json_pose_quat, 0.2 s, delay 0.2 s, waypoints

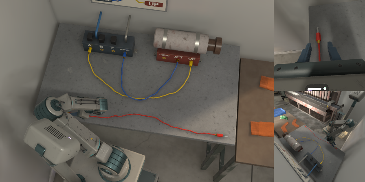R 284 327 921, -12 74 -66, 99 16 0, 42. Base. Camera -250 -249 2743, 38 14 -91, 33 -94 -1
{"arm": {"position": [0.284, 0.327, 0.921], "rotation": [0.313, -0.590, -0.694, -0.268], "gripper": 0.042}, "base": [0.000, 0.000, 0.000]}

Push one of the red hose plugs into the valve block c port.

{"arm": {"position": [0.278, 0.325, 0.918], "rotation": [0.315, -0.587, -0.696, -0.266]}, "base": [0.000, 0.000, -0.001]}
